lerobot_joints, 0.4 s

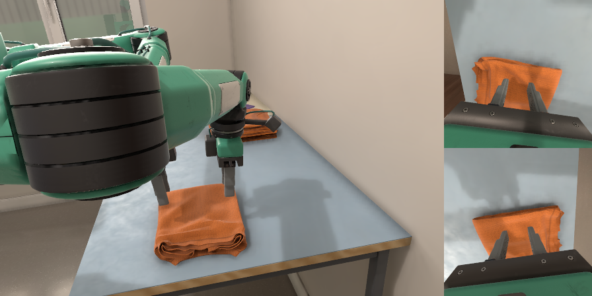R joints 95 32 -102 97 -83 79 71, 586 -114 89, -6 5 -100, -13 -99 -4, 39. L joints 93 5 -99 104 87 -83 93, 448 -97 89, 7 3 -100, 12 99 3, 38. Torso joints 538. Base. Camera 475 -685 428, 17 90 -40, 97 -22 -9
{"right_j1.pos": 94.8, "right_j2.pos": 31.7, "right_j3.pos": -102.2, "right_j4.pos": 97.0, "right_j5.pos": -82.9, "right_j6.pos": 79.0, "right_j7.pos": 71.1, "right_grip.pos": 36, "left_j1.pos": 93.1, "left_j2.pos": 4.5, "left_j3.pos": -98.8, "left_j4.pos": 104.4, "left_j5.pos": 87.0, "left_j6.pos": -83.1, "left_j7.pos": 93.3, "left_grip.pos": 35, "t1.pos": 537.9, "forward.pos": 0.0, "left.pos": 0.0, "turn_left.pos": 0.0}

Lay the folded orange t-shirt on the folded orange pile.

{"right_j1.pos": 94.7, "right_j2.pos": 22.3, "right_j3.pos": -103.2, "right_j4.pos": 91.0, "right_j5.pos": -82.8, "right_j6.pos": 81.3, "right_j7.pos": 74.6, "right_grip.pos": 38, "left_j1.pos": 91.9, "left_j2.pos": 14.2, "left_j3.pos": -99.2, "left_j4.pos": 111.3, "left_j5.pos": 84.5, "left_j6.pos": -79.4, "left_j7.pos": 91.0, "left_grip.pos": 37, "t1.pos": 537.6, "forward.pos": 0.0, "left.pos": -0.1, "turn_left.pos": 0.0}
